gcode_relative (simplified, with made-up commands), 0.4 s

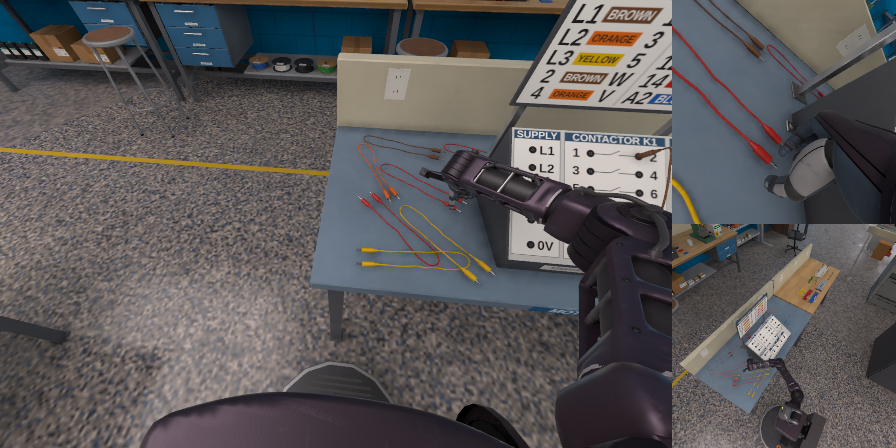R 609 -271 52, -8 -11 -99, 83 -56 0, 15, tips 12 20 104, 13 58 105, 6 36 63, -9 34 55, -18 33 50. Base. Head 6 55. Camera 124 6 581, 57 7 -82, 11 -99 0

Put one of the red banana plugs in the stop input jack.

G91 G1 X-0.3 Y-0.3 Z-2.7 A0.0 B0.3 C-0.4 S14.6
